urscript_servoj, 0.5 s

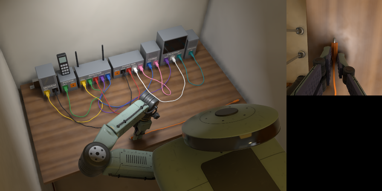R joints -79 108 88 141 -98 -86 -153, 527 77 837, 0 17 -99, 100 2 1, 11. Torso joints 619. Base. Camera -150 410 2123, 54 -28 -79, -39 -92 6
servoj([-1.3783, 1.8773, 1.5290, 2.4646, -1.7142, -1.5044, -2.6676])
rq_move(233)
set_torso([0.619])
set_base([0.000, 0.000, 0.0000])

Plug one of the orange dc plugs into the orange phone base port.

servoj([-1.3749, 1.8546, 1.4511, 2.1900, -1.7162, -1.5681, -2.0060])
rq_move(255)
